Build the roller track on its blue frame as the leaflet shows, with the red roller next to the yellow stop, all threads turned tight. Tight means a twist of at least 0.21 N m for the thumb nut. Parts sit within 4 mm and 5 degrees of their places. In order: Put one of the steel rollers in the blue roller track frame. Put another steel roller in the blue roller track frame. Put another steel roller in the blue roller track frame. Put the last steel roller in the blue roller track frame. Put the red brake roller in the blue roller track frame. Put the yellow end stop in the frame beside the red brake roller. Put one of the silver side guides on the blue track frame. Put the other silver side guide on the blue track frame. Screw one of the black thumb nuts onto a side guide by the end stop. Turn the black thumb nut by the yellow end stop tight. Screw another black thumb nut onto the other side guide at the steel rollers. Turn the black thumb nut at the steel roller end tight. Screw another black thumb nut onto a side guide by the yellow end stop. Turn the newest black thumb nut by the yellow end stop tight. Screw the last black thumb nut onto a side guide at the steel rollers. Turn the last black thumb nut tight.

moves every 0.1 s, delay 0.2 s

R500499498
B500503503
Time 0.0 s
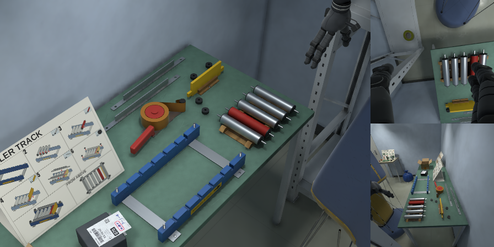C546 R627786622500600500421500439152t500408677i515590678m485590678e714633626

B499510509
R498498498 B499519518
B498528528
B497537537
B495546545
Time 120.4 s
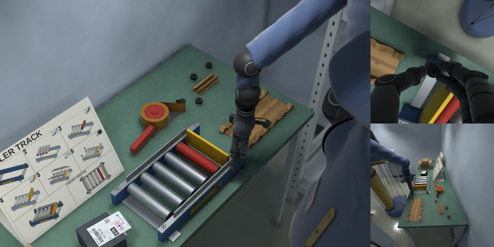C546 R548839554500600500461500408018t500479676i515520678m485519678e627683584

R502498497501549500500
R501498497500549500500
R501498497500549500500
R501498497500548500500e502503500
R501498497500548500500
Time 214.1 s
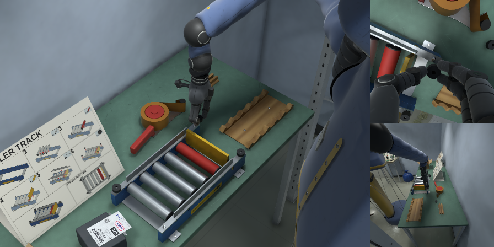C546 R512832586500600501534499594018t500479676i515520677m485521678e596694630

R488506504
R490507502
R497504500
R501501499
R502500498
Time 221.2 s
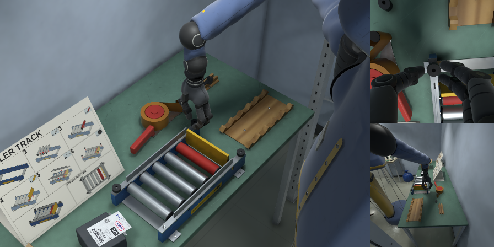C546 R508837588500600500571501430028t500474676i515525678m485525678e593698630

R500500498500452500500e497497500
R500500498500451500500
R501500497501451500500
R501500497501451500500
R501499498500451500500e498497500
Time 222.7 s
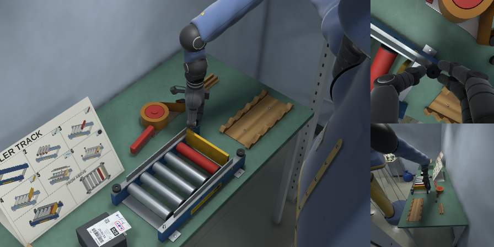C546 R509839587500600500519500598022t500476676i515521678m485522679e590696630

R501498499500505500500t500508497
R501498499500522500500t500508497
R500498499500539500500
R500498499500547500500t500509496m500492497e500501500
R500498499501549500500t500511496i500493498m500491497
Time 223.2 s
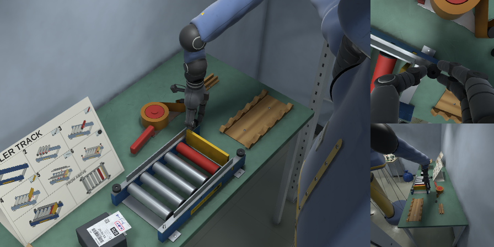C546 R508839587500600500539500592019t500478676i515519677m485520678e590696630

R500498499501549501500t500512495i500492497m500490496
R500498500500549501500
R501498500500549501500m500489496e502501500
R501498500500549500500
R500498499500549500500
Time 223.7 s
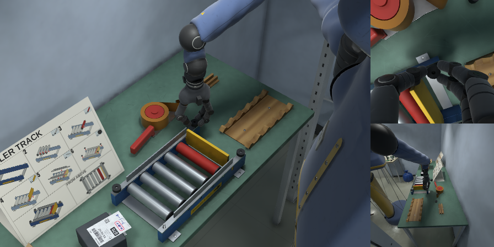C546 R508839588499600500596500527018t500479676i515519677m485520678e591697630

R500498499500548500500
R501498499500548500500e500500500
R501497499500549500500
R501497499501549501500
R501498499501549501500
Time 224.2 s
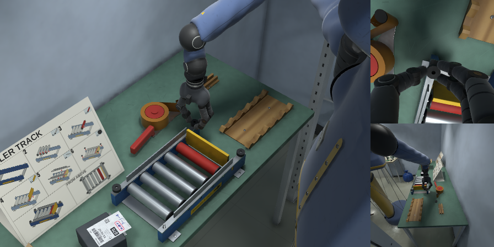C546 R508839589500600500581500441018t500479675i515519677m485520677e592698630

R501498499500549500500
R501498499500549500500e501502500
R500497499500548500500
R500497499500549501500
R501498499501549501500e501500500
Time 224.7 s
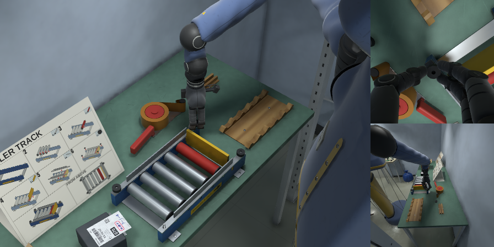C546 R509839589500600500504500400018t500479675i515519677m485520677e593699630

R500498499501549501500
R499499499500549499500
R500498499500549499500
R500498499501549500500
R500498499501549500500e499500500
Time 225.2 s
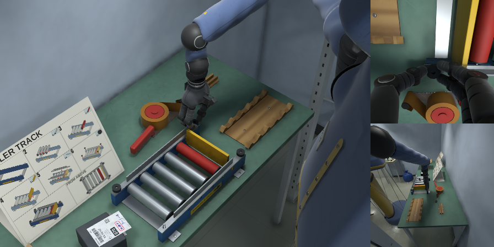C546 R509839588500600499425499434018t500479676i515518677m485520677e594700630

R500499499501550500500t500513495i500496498
R499499499501550500500
R500498499501550500500
R500498499500549500500
R500498499500549500500e499500500
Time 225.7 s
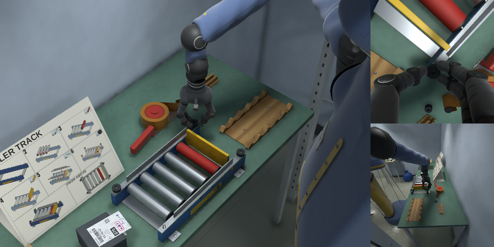C546 R509839588499600500402499519018t500479676i515518676m485520678e594701630

R500498499500544500500t500508497i500496499m500493498
R500498499500527500500t500502500i500499500m500498500
R501498500500511500500t500499500i500501500m500501500
Rt500498500i500503500m500502500
hold
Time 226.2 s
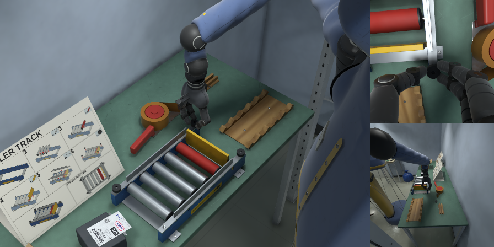C546 R509839587500600500436500577019t500478676i515519677m485521678e594701630

hold
hold
R501498499501480500500
R501497499501460500500
R501496499500452500500t500500499e500497500
R501496500500451500500e500496500
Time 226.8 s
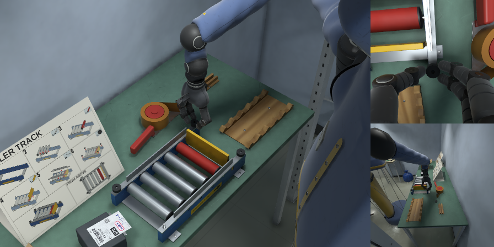C546 R509839588500600500429500571024t500476676i515522677m485522678e594701630

R501497500500451500500e501498500
R501497500500452500500
R501497500500451499500m500501500
R501497500500452499500t500500501
R500497499500452500500e498496500
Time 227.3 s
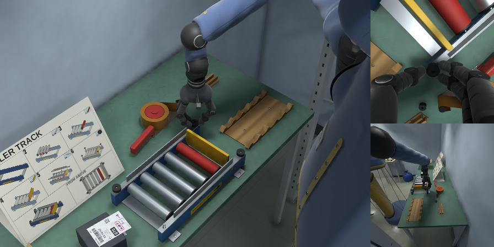C546 R509838588499600500401499489024t500476675i515522677m485522678e595700630

R500497500500451500500i500501501m500501500
R499496500500451500500i500501500
R500497499500452500500i500501500
R500498499500452500500t500499500i500501500m500501500
R500498499501451500500i500502501e497497500
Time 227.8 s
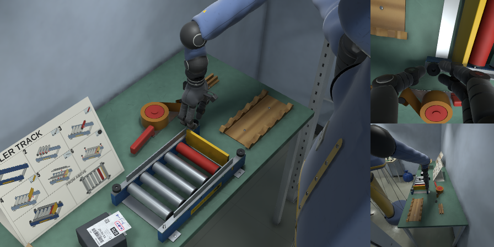C546 R509837589500600500447500415025t500475676i515522677m485524678e594699630

R500498499501451500500t500498500
R499498498500451500500
R500499498500452500500
R500499498500451500500e498498500
R500499498500451500500i500501500
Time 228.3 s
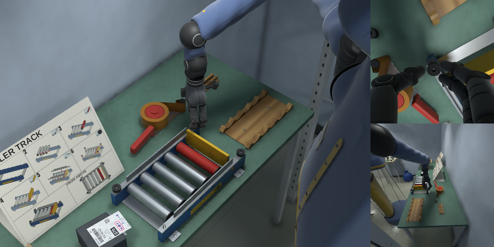C546 R509837589500600500533500406028t500474676i515524678m485525678e594698630

R499499498500452500500
R500499498500452500500
R501499498500452500500e498497500
R501500498500452500500
R500500498500451500500
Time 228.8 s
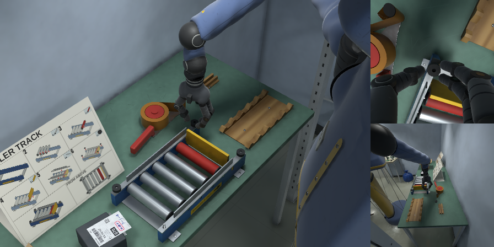C546 R508837588500600500595500468029t500474676i515525678m485525678e593698630

R501500497500451500500
R501500497500452500500e497497500
R502500498501452500500
R501499498500451500500
R502500498500451500500t500500501
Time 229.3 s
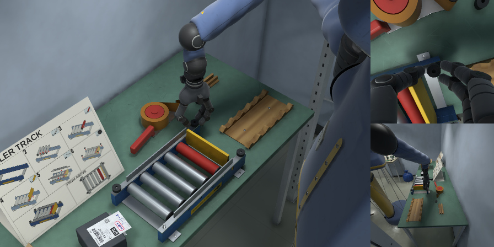C546 R508838588500600500584500554029t500473676i515525678m485525678e591697630

R502500498500455500500t500503501i500495500m500495500
R501499499500472500500t500509500e499498500
R501499499500488500500t500505500m500495500
Rt500500499i500495500m500499500
Rt500502499i500499500
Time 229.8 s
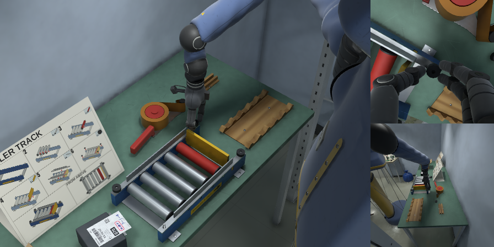C546 R509839587500600500522500597023t500477677i515522678m485522678e591696630

Rt500508498i500496499m500495499
Rt500514496i500493497m500491497
R500498499500504500500t500513496
R500498499500522500500t500513495i500492497m500491497
R500498500500539500500t500515494i500491497m500489496
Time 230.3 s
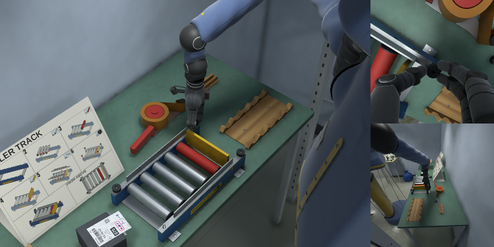C546 R509839587500600500520500598019t500478677i515520678m485521678e590696630

R500498500500547500500m500488496
R500498500501549501500e500500500
R500498500501549501500t500515494
R500498500500549500500
R500498500500549500500
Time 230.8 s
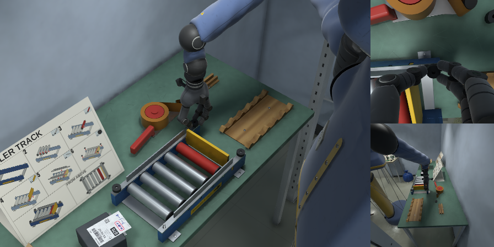C546 R508839588499600501581500559018t500479677i515519678m485520678e591697630

R501498500500548500500
R501498499500548501500e502500500
R501498499501548501500
R501498499501549500500
R501498499500549500500
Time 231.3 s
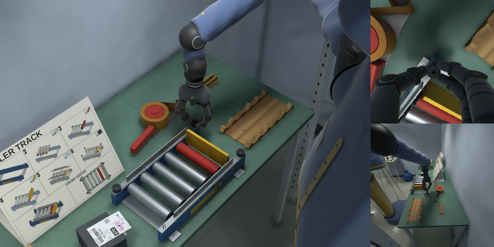C546 R508839588499600500596501473018t500479676i515519678m485520678e592698630

R501498499500548500500
R501498499500549501500e503502500
R501498499500549501500
R501498499500549500500
R501498499500549500500e501501500
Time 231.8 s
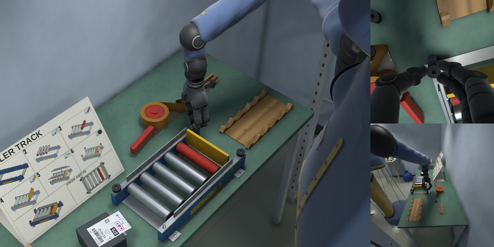C546 R509839589500600500539500408018t500479676i515519678m485520678e593699630

R501498498501549500500
R501498498501548501500
R500498499500549501500
R500500499500549500500e499501500
R499499499501549499500
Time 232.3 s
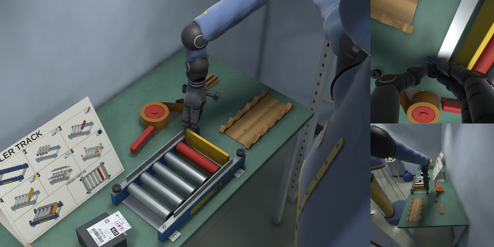C546 R510839588499600500453499412017t500479676i515518677m485521678e595700630

R499498498501549500500
R499498499501549500500
R499499499500549500500e499501500
R499499499500549500500
R499498499501549500500
